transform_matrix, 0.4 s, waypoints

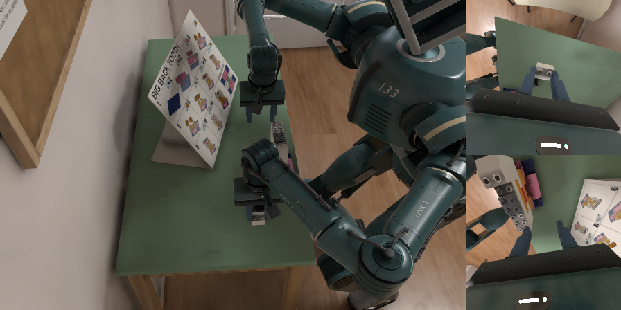R 358 -112 893, -2 -12 -99, 98 -19 0, 51. L 435 151 837, 1 1 -100, 99 -16 0, 30. Base. Camera 590 683 1694, -12 -64 -76, -97 22 -3
right matrix: 0.193 0.981 -0.024 0.358 0.974 -0.194 -0.118 -0.112 -0.120 -0.001 -0.993 0.893; gripper: 0.051
left matrix: 0.162 0.987 0.005 0.435 0.987 -0.162 0.005 0.151 0.006 0.004 -1.000 0.837; gripper: 0.030
base: 0.000 0.000 0.000

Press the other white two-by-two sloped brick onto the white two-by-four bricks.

right matrix: 0.193 0.981 -0.007 0.401 0.981 -0.193 -0.017 -0.193 -0.018 -0.004 -1.000 0.853
left matrix: 0.163 0.987 0.002 0.393 0.987 -0.163 0.001 0.058 0.002 0.001 -1.000 0.907; gripper: 0.019
